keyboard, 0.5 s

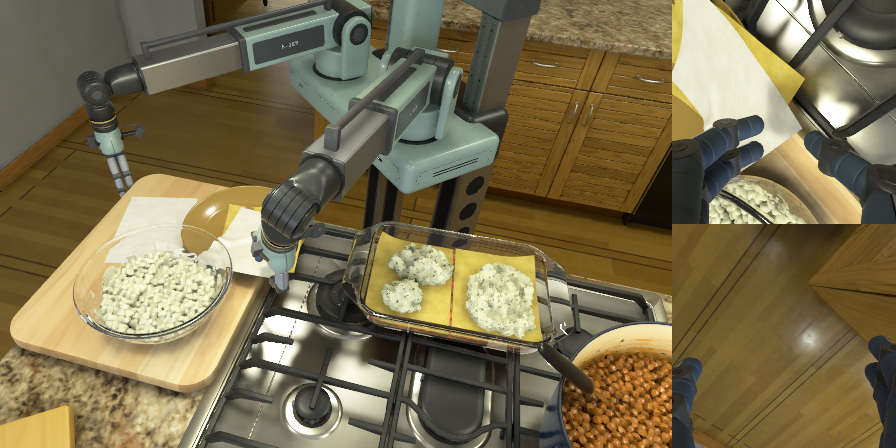R -510 818 1045, 0 100 0, 50 0 -86, 126, tips 0 -75 146, 12 74 147, -12 74 147. L -90 688 633, -18 90 40, 37 44 -82, 31, tips 0 25 146, 12 -24 147, -12 -24 147. Camera 1714, 3 67 74, 100 -4 0

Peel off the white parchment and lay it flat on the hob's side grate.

L> a4 f15 w14 q1
